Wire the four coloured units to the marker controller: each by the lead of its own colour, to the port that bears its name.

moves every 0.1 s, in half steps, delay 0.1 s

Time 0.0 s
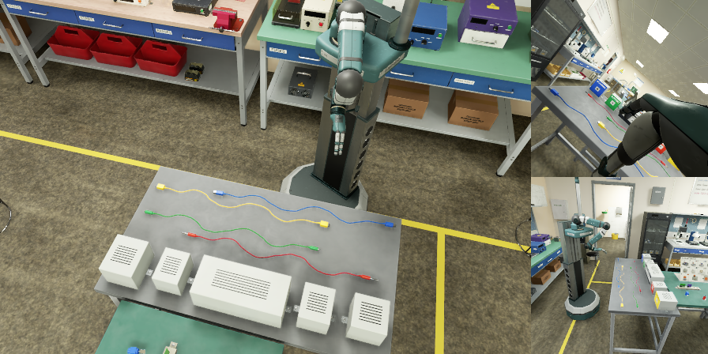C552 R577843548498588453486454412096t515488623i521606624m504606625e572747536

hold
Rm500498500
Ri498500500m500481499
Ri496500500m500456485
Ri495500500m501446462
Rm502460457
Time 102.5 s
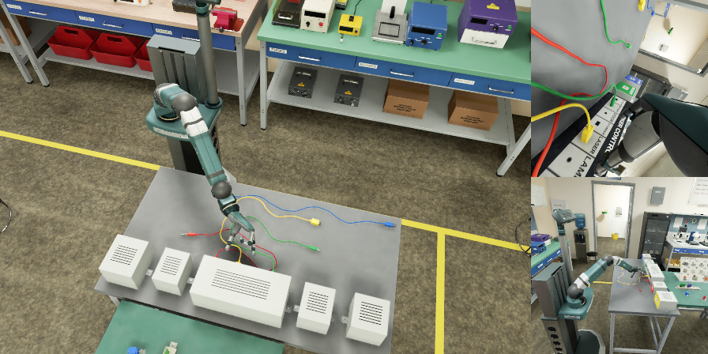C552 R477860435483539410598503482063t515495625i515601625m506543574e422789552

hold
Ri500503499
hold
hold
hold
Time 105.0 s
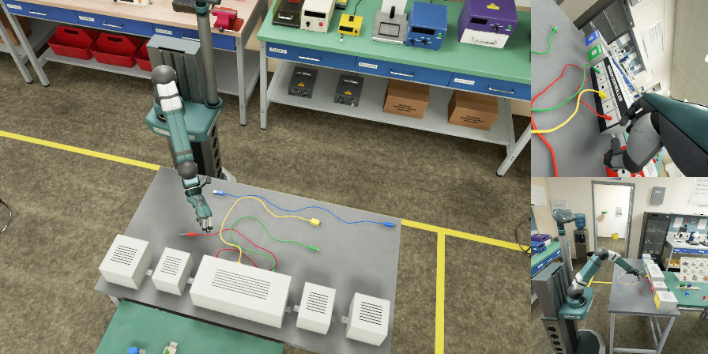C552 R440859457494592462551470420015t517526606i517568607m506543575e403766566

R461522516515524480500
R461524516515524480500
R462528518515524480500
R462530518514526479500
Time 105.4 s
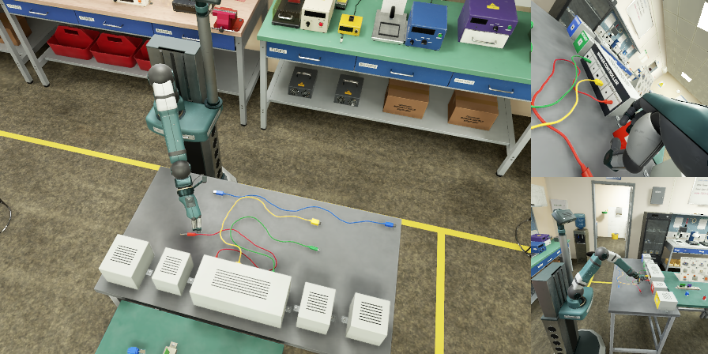C552 R433864461503596473531473409015t517525606i517568608m506543575e400765566

R462530518514526479500
R462530518515526482500
R462532518515526482500
R466528518512524483500
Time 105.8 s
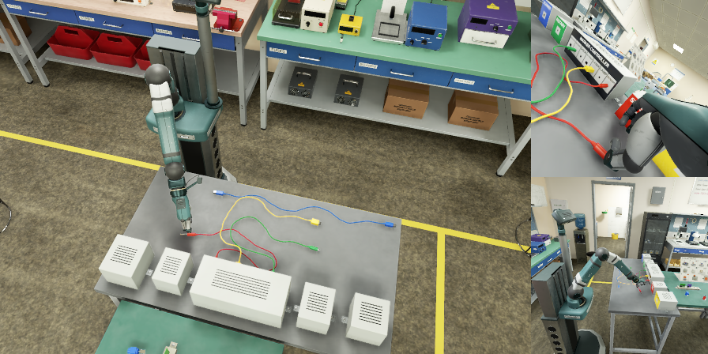C552 R425871465514597482509481402015t517525606i517568608m506543575e398765566

R477518511508516490500
hold
hold
hold
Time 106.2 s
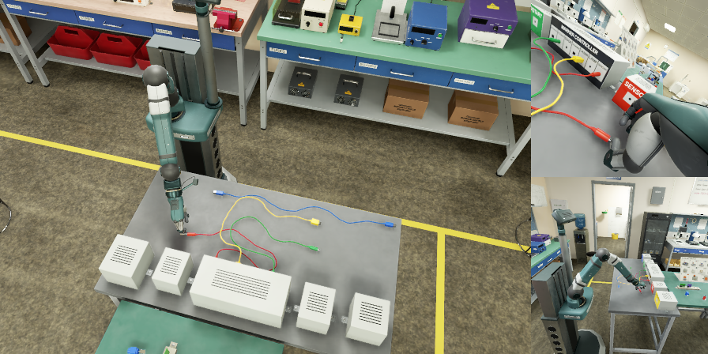C552 R421875468520597486496486401015t517525606i517568608m506543575e396766565

R512514489510498501500
R526530481518498502500
R528534480516498502500
R520530486512498502500
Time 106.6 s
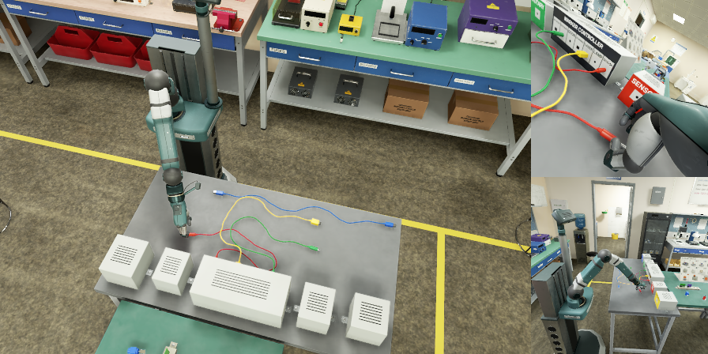C552 R424879466519598494497495400015t517525606i517568608m506543575e398769562

R511524493508498501500
R505524498
R502522501
R499520502
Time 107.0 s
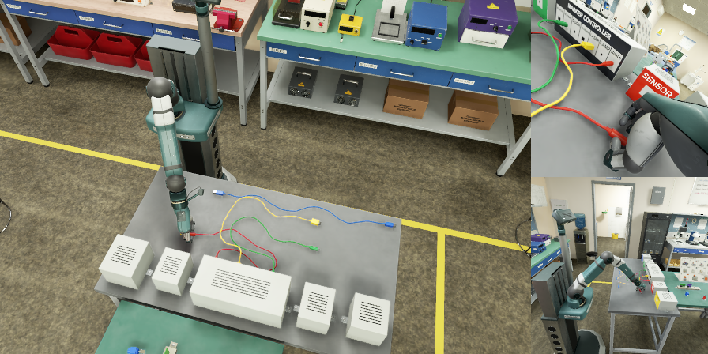C552 R426885465518598500498500400015t517525606i517568608m506543575e400773557

R499512502
hold
hold
hold
Rt501505500i501495500
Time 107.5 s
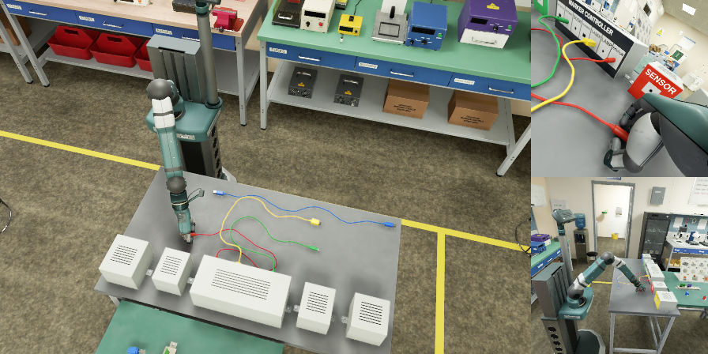C552 R426887465518598499498500400015t517525606i517568608m506543575e400775556

hold
Ri500495500
Rt500502500i500495500
Ri500495500
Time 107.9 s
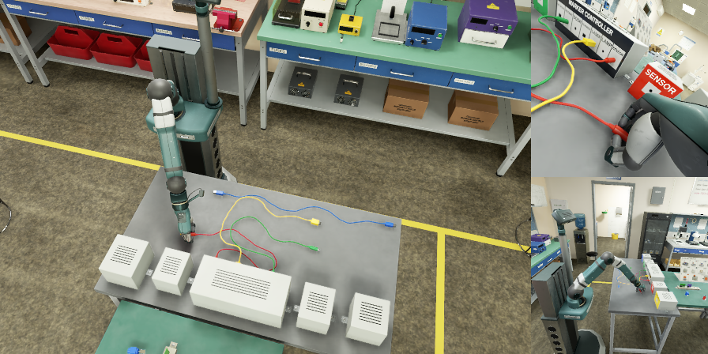C552 R426887465518598499498500400008t518530606i518563608m507543575e400775556

Rt500502500i501495500
Rt500503500i501495500
Rt500504500i501495500
Rt500500499i500499499m500500499
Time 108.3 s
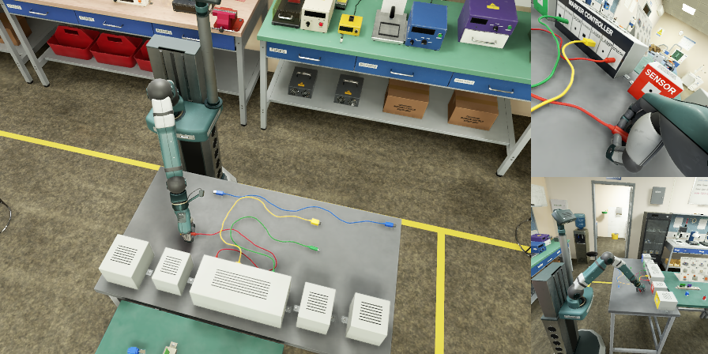C552 R426887465518598499498500400003t517532607i519558609m507543575e400775556

Rt500502498i500497497m500500497
hold
Rt501504499i501496499m500500497
Ri501496499m500500497
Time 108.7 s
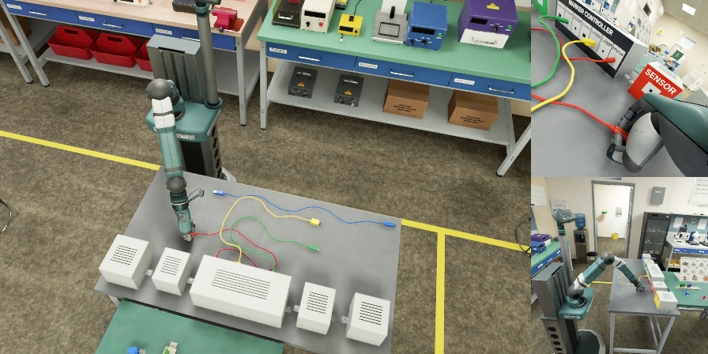C552 R426887465518598499498500400002t518533606i518557608m507544572e400775556

Rm500500497
Rm500500497
R500500500501494504500
R500500500500484513500m500500497
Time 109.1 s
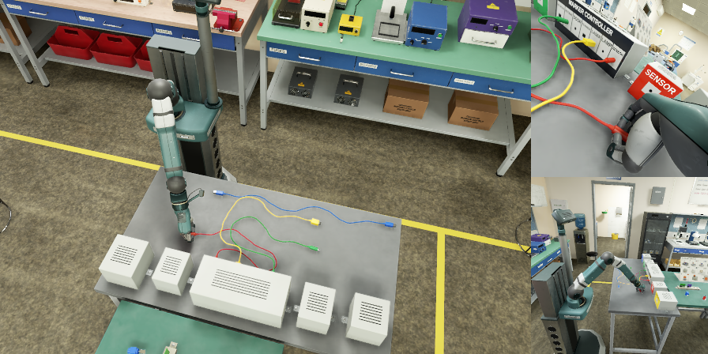C552 R426887465518598499498500400002t518533606i519557608m507544568e400775556

R501500498498476518500
R501500498497472520500
R502502501497472520500m500501498
R502502501497472520500
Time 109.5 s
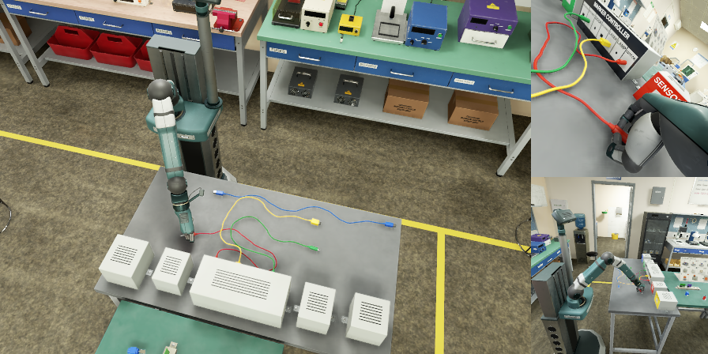C552 R426887465505600500516499401002t518533606i519557608m507544566e400775556

R500502500495472520500
R500502500493472519500
R500502500493472519500
R500502500493472519500
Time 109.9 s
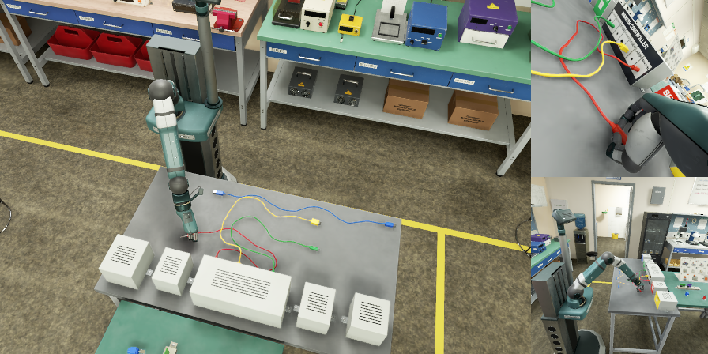C552 R425887464490599495537499407003t519534606i519557608m507545564e401775556

R500502500491474518500
R499502502490474518500
R499502502487474519500
R502502501487474519500
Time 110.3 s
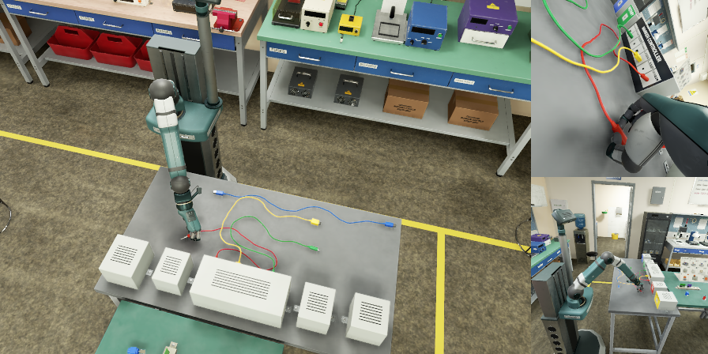C552 R425887464478596485555499416003t519533606i519557608m507545564e402775556

R502504501485474518500
R499504502485474518500
R499504502483476517500
R499504502483476517500
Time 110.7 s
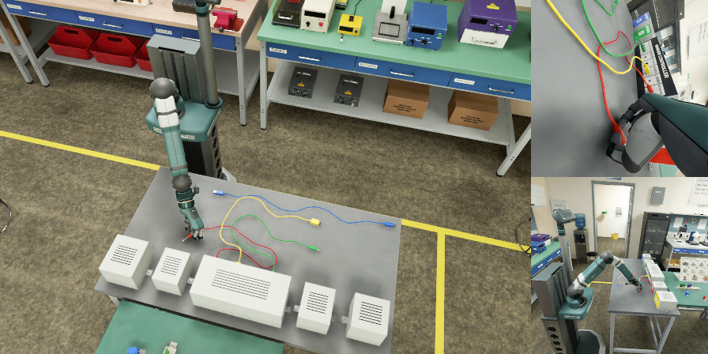C552 R425886463470590469570499429003t519533606i519557608m507545564e402774557

R499504502481478519500
R499504502479478518500
R500504500485484514500
R498504499
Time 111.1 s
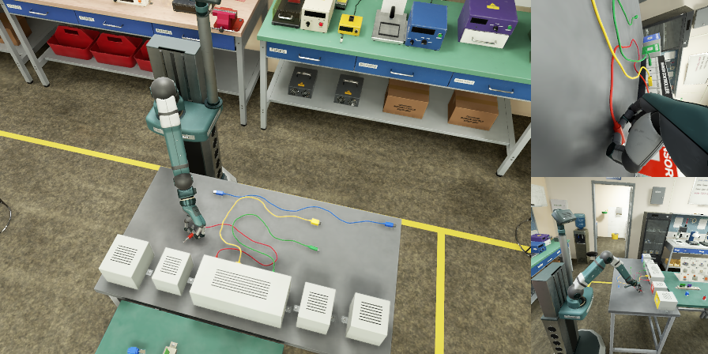C552 R425886463465580452581500441003t518533606i519557608m507545564e403774557

R498504499497498501500
hold
hold
Rt499506497i501492496m500500501
Rt500512493i502486491
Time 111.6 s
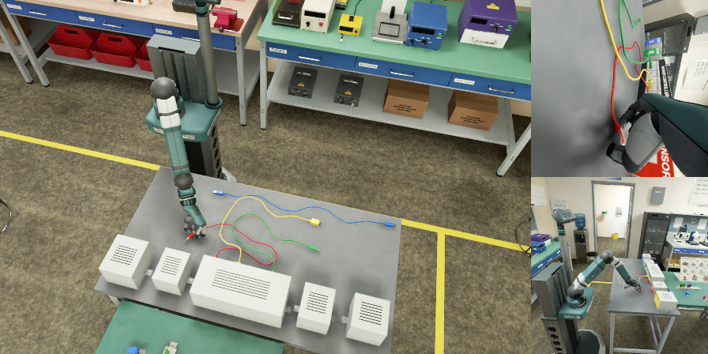C552 R425886463465579449582500443003t518533606i519557608m507545564e403774557

Rt501516491i503483489
Rm500500499
Rt502517491i502482489m500500498
hold
